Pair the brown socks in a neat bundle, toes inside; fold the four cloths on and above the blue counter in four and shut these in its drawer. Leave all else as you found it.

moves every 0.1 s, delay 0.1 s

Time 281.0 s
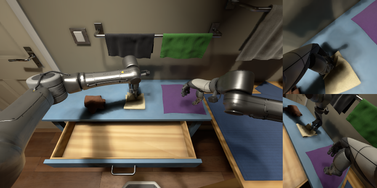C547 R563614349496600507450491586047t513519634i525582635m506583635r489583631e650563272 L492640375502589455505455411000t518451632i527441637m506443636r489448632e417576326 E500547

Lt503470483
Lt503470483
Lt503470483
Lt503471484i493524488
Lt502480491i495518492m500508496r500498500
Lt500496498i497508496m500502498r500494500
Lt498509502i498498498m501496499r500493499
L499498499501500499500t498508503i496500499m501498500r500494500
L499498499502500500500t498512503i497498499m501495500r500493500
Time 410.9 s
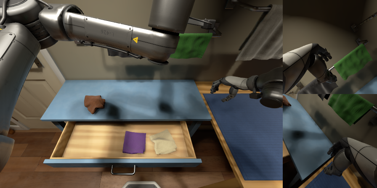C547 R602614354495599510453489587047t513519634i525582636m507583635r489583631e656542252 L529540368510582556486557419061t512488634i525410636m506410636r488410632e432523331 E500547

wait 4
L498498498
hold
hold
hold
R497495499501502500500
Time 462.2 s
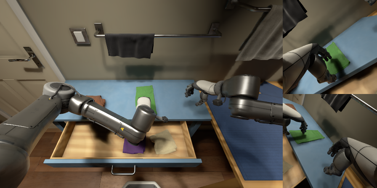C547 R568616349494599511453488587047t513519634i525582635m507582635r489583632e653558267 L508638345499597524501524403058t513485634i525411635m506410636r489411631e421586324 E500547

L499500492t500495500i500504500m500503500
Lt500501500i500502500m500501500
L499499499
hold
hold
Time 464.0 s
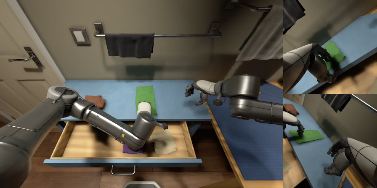C547 R568616349494599511453488587047t513519634i525582635m507582635r489583632e653558267 L509644343500597526501526403056t513485634i525413635m506413636r489412631e423590322 E500547

L500503497501500500500t500497500r500503500
L500501496502500500500t500493500i500504500m500503500r500506500
L499501496502500500500t500498500i500502500r500502500
L499500496502500500500t500499500m500502500r500503500
L499500495502500500500t500495499i500504499m500504499r500504500
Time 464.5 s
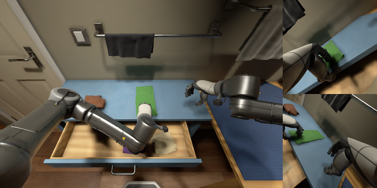C547 R568616349494599511453488587047t513519634i525582635m507582635r489583632e653558267 L509646343499596529501529404050t513481634i525416635m506414636r489417631e424592322 E500547

L499500495503500500500t500498500i500503500m500503500r500503500
L499500496503500500500t500497500i500504500m500505500r500503500
L499500496503500500500t500497500i500504500m500505500r500503500
L499500496503500500500i500504500m500505500
L499500495504500499500t500497500i500504500m500505500r500503500
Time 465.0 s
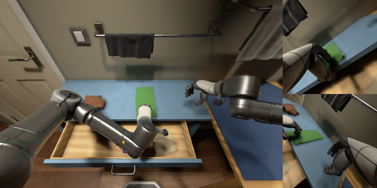C547 R568616349494599511453488587047t513519634i525582635m507582635r489583632e653558267 L509646341499594534501534406042t514477634i525421635m506418635r489421631e425594321 E500547

L499500496504500499500t500497501m500505500
L500500496504500500500t499500500i501500500m500501499r500504500
L500501496504500500500t500495499i500503500m500503499r500504500
L499500495505500500500t500498500i500502500m500504500e505501500
L499500495506500500500t500497500i500504500r500502500
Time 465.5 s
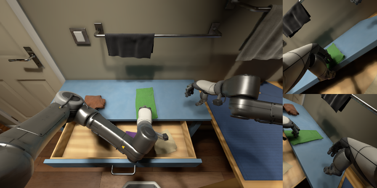C547 R568616349494599511453488587047t513519634i525582635m507582635r489583632e653558267 L509646339500591541501541409034t515473634i525424635m506422635r489427631e427596320 E500547

L499500496506500500500t500498500i500505500m500505500r500503500
L499500496507500500500t501496500i500504500m500505500
L499500495507500500500i500505500m500505500r500504500
L499500495507500500500t500497500i500504500m500505500
L499500496506500500500t500497500i500505500m500506499r500504500
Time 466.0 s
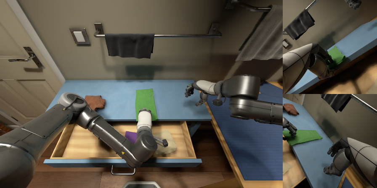C547 R568616349494599511453488587047t513519634i525582635m507582635r489583632e653558267 L509646338499586551501551414023t515468634i525431635m506429636r489431631e429598320 E500547

L499499496t500497500m500506499
L500499496t500497501i500505500m500506500r500504500
L500498497t500497500m500505500r500504500
L499498497t501496500
Lt500496499i499503499m500503499r500504500
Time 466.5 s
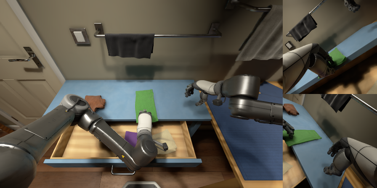C547 R568616349494599511453488587047t513519634i525582635m507582635r489583632e653558267 L509646337499583556501556417013t516464635i525436636m506435636r489437631e431599319 E500547

Lt501492498i499505499m500503499r500505500
Lt501489497i499507498m500504498
Lt500491497
Lt500493498i499506498m500504499r500502500
Lt500494498
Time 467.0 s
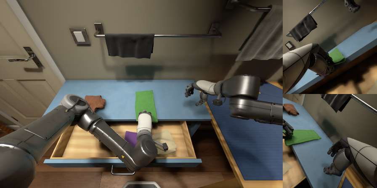C547 R568616349494599511453488587047t513519634i525582635m507582635r489583632e653558267 L509645336499583556501556417001t518456633i525440635m506438635r489443632e431599319 E500547

Lt500494498
Lt500494498i499506498r500501500
Lt500493498
Lt500493498m500504499
Lt500493498
Lt500493498i499507498r500501499
Lt500493498
Lt500493497r500502500
Lt500492497m500505498
Lt500492497
L499498498498500500500t500492497
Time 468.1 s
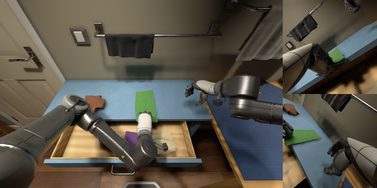C547 R568616349494599511453488587047t513519634i525582635m507582635r489583632e653558267 L509645336499583556501556417000t518456633i525441635m507439635r489445632e431599319 E500547

L499495498497500500500t500492497e499494504
L499491498495501500500t500492498i499507498
L499488497494501500500t500493497
L499486497493501500500t500492497
L499485498492500500500t500492497i499507497
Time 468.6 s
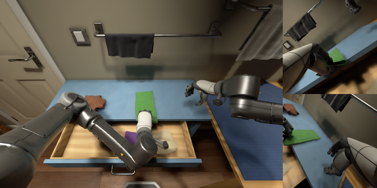C547 R568616349494599511453488587047t513519634i525582635m507582635r489583632e652558267 L509642335500587550500550413000t518456633i525441636m507441635r489446632e429596320 E500547

L500484499492500500500t500492497
L500485499493501500500t500492497e496489505
L499486500493501500500t500492498
L499486500493500500500t500492498
L499485501493500500500t500492498
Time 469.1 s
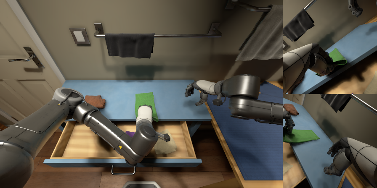C547 R568616349494599511453488587047t513519634i525582635m507582635r489583632e652558267 L509635335500593538499538407000t518456633i525442635m507442634r489446632e427592322 E500547

L499485501493500500500t500492497
L499485501493500500500t500492497r500501500
L499486502494500500500t500492497
L499488502494500500500t500492497e497490504
L499489502493500500500t500492497
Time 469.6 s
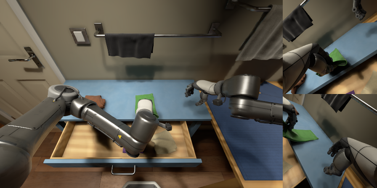C547 R568616349494599511453488587047t513519634i525582635m507582635r489583632e653558267 L509628335500597525499525403000t518455633i525441635m507441635r489447632e424589323 E500547

L499490504493499500500t500492497
L499492506492499500500t500492497
L499493510492499500500t500492497
L499492512492499500500t500492497
L499492514492499499500t500492497
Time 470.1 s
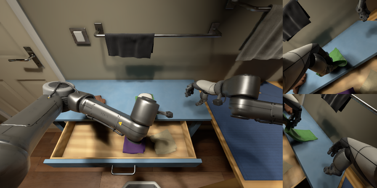C547 R568616349494599511453488587047t513519634i525582635m507582635r489583632e653558267 L509624338500599511500511401000t518455633i525441635m507441635r489447632e423585325 E500547

L498493515492499499500t500492497e494490502
L498495515493499500500t500492497e496489503
L498495514494499500500t500492497
L499496511495499500500t500492498
L499497508496499500500t500492498
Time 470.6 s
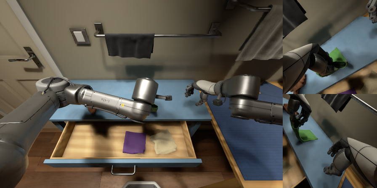C547 R568616349494599511453488587047t513519634i525582635m507582635r489583632e653558267 L509621345500600497502497400000t518455633i525441635m507442635r489447632e421580326 E500547

L499498504t500492497
Lt500492497
L499499500500500499500t500492497
Lt500492497
Lt500492497
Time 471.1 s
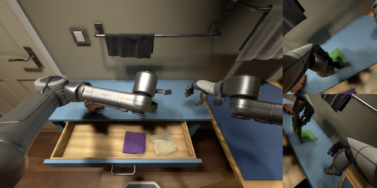C547 R568616349494599511453488587047t513519634i525582635m507582635r489583632e653558267 L509620348500600493503493400000t518455633i525441635m507441635r489447632e420579326 E500547

Lt500492497
Lt500492497
L499500502499500500500t500492497
L498500505498500500500t500492497
L498501508498499500500t500492497
L499502511497499500500t500492497
